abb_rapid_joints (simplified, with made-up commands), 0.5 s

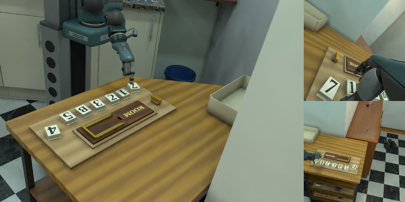R joints 37 12 142 -20 5, 423 -253 78, 16 -5 -99, 74 -65 16, 47, tips 15 4 125, 15 89 126, 6 44 74. Torso joints 558. Camera 913 -1145 660, -32 77 -56, 88 46 14
MoveAbsJ [37.2,11.9,142.0,-20.0,5.2], v10, fine, tool0;
g_MoveTo 47.0;
Set_thumb [15.3,4.3,124.8];
Set_index [15.5,89.0,125.7];
Set_middle [5.6,43.7,74.1];
Set_torso [558.3];

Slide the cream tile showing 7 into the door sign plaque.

MoveAbsJ [33.4,13.5,143.3,-23.5,6.4], v80, fine, tool0;
g_MoveTo 46.8;
Set_index [15.5,89.4,125.6];
Set_middle [5.6,43.8,74.1];
